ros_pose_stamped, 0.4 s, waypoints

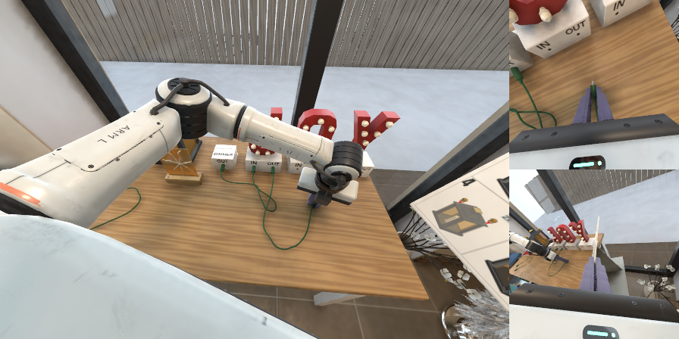R 462 -522 301, 54 68 -50, 47 -73 -49, 3. L 477 -44 15, 26 0 -97, -2 -100 0, 12. Base. Head 21 48. Camera 143 29 490, 62 24 -74, 37 -93 0
right_pose: {position: {x: 0.4620, y: -0.5218, z: 0.3014}, orientation: {x: -0.856, y: -0.125, z: -0.367, w: 0.342}}
right_gripper: {position: 0.0027}
left_pose: {position: {x: 0.4772, y: -0.0437, z: 0.0147}, orientation: {x: 0.991, y: -0.009, z: 0.130, w: 0.000}}
left_gripper: {position: 0.0124}
base: {forward: 0.0000, left: 0.0000, turn_left: 0.000}
head: {pan: 0.375, tilt: 0.839}

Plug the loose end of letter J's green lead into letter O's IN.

right_pose: {position: {x: 0.4617, y: -0.5217, z: 0.3021}, orientation: {x: -0.855, y: -0.124, z: -0.366, w: 0.344}}
right_gripper: {position: 0.0002}
left_pose: {position: {x: 0.4957, y: -0.0236, z: 0.0321}, orientation: {x: 0.990, y: 0.040, z: 0.134, w: -0.008}}
left_gripper: {position: 0.0004}
